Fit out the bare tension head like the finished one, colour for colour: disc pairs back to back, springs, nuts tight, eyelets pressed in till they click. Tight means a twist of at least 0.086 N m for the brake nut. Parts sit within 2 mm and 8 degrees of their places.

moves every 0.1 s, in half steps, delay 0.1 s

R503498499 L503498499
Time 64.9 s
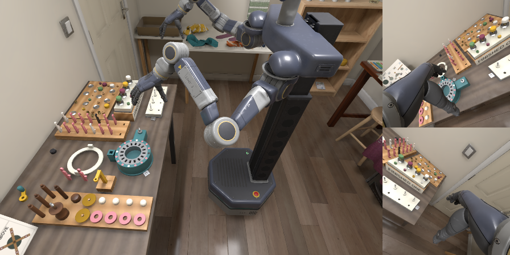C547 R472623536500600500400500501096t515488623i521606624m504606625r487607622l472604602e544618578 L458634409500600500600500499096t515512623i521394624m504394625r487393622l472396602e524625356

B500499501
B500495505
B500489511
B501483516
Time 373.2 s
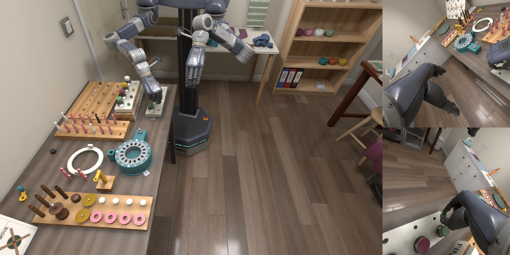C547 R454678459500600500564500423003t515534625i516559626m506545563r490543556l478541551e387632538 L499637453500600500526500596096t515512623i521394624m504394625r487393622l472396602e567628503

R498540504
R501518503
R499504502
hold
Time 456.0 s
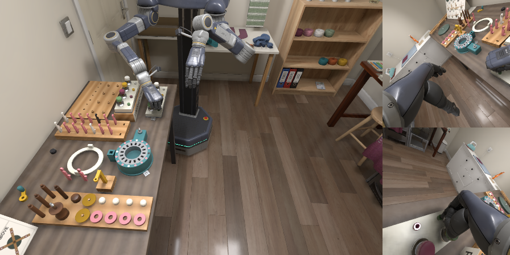C547 R454687457501600499568498427000t521543581i518542622m506544575r490540566l478539559e387632537 L499637453500600500526500596096t515512623i521394624m504394625r487393622l472396602e567628503

Ri498509503
hold
Ri498510503
R497512505i498511503
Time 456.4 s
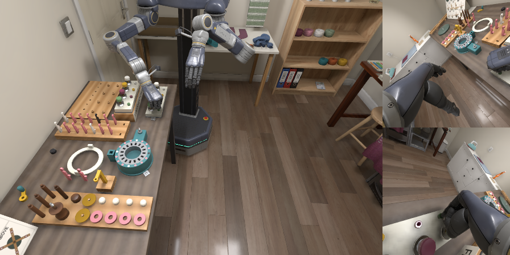C547 R454687458501600499568499427000t521544581i518545624m506544575r490540566l478539559e386632537 L499637453500600500526500596096t515512623i521394624m504394625r487393622l472396602e567628503

R496500507i498512503
R495486509
R497462505i498509502e494476499
R499436506i500499500e497466494
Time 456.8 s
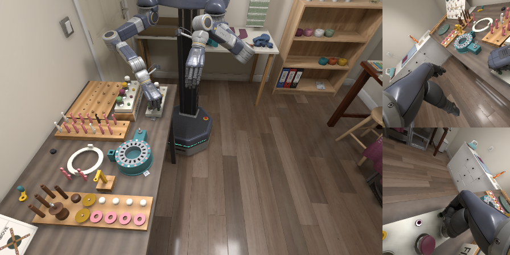C547 R453685459500600500568500427000t521544581i516552626m506544575r490540566l478539559e386631538 L499637453500600500526500596096t515512623i521394624m504394625r487393622l472396602e567628503

R500416509i501496499e492456498
R499404515e491452500
R494402527i500497499e484452507
R494410540e478452515
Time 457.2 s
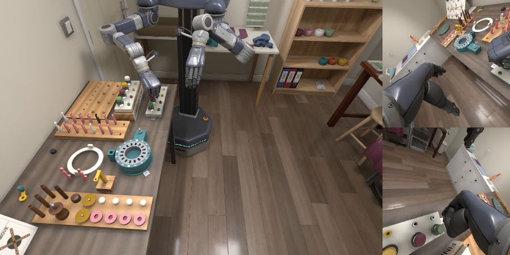C547 R453666461500600499568500427000t521544581i517549625m506544575r490540566l478539559e383621538 L499637453500600500526500596096t515512623i521394624m504394625r487393622l472396602e567628503

R492428548
R491448545
R495474529
hold
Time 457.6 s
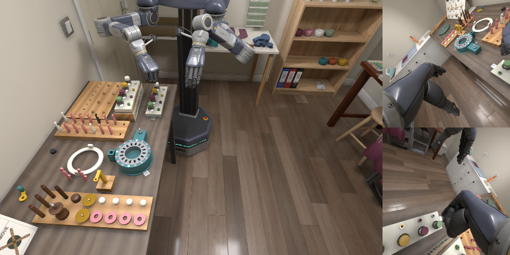C547 R451652470500600499568499427000t521544581i517548625m506544575r490540566l478539559e378613542 L499637453500600500526500596096t515512623i521394624m504394625r487393622l472396602e567628503

hold
hold
hold
hold
R500498504
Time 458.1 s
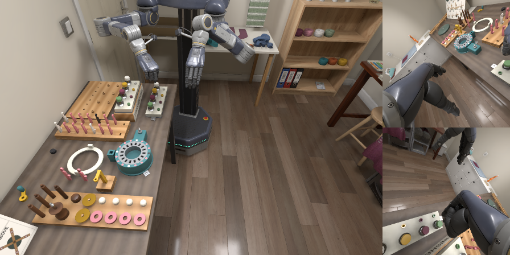C547 R451652470500600500568500427000t521544581i517548625m506544575r490540566l478539559e378613543 L499637453500600500526500596096t515512623i521394624m504394625r487393622l472396602e567628503

R501498503
R501498503
R501498503
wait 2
Rt500500502i500503501
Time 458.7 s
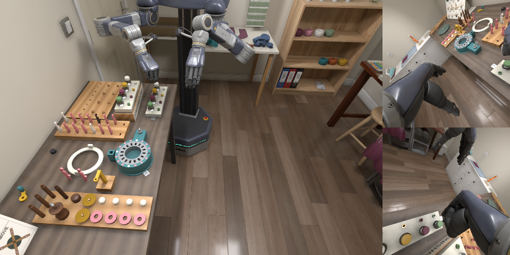C547 R452652470500600500568500427000t521544581i517548625m506544575r490540566l478539559e378612543 L499637453500600500526500596096t515512623i521394624m504394625r487393622l472396602e567628503

Rt499498517i499517504m499501511r500499505l500500501
Rt496481537i500534504m498509531r500501524l501497514
Rt495458539i502543500m498538546r498527550l499510539
Rt495449523i504538496m498559536r498555548l495544546
Rt498464506i504526495m500551516r498563526l493563527
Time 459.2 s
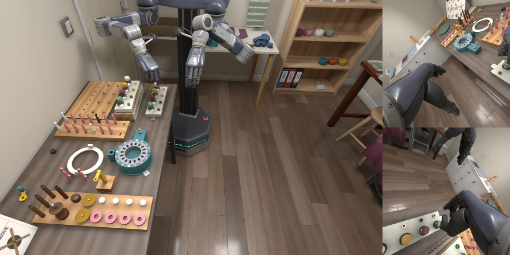C547 R452652470500600500568500427026t518526618i517578629m504555609r489543596l478536579e378612543 L499637453500600500526500596096t515512623i521394624m504394625r487393622l472396602e567628503

Rt499483499i503516496m500524501r500534506l497549504
Rt500493498m500509499r500516498l499523494
Rt500497499m500503500r500507498l500510495
hold
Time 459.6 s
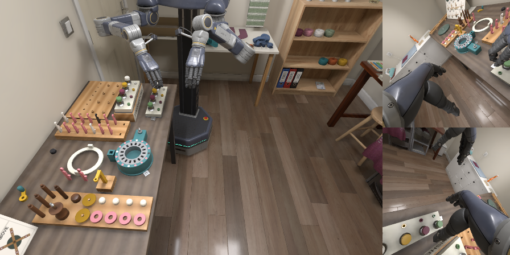C547 R452652470500600500568500427096t515489623i521602625m504604625r488601623l473598605e378612543 L499637453500600500526500596096t515512623i521394624m504394625r487393622l472396602e567628503

hold
Ri500502499
hold
hold
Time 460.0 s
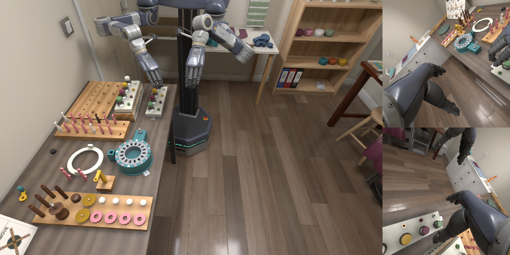C547 R452652470500600500568500427096t515488623i521603625m504606625r487607621l472604602e378612543 L499637453500600500526500596096t515512623i521394624m504394625r487393622l472396602e567628503

hold
hold
hold
hold
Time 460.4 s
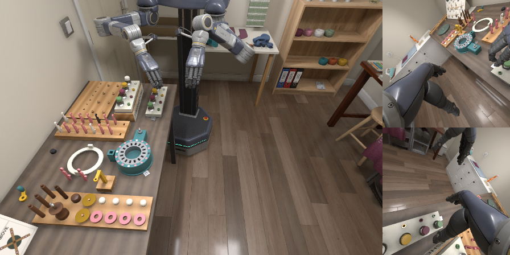C547 R452652470500600500568500427096t515488623i521601626m504606625r487607621l472604602e378612543 L499637453500600500526500596096t515512623i521394624m504394625r487393622l472396602e567628503

hold
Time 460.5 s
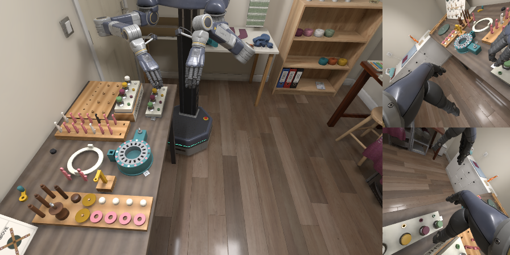C547 R452652470500600500568500427096t515488623i521601626m504606625r487607621l472604602e378612543 L499637453500600500526500596096t515512623i521394624m504394625r487393622l472396602e567628503

hold
hold
hold
hold
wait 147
done
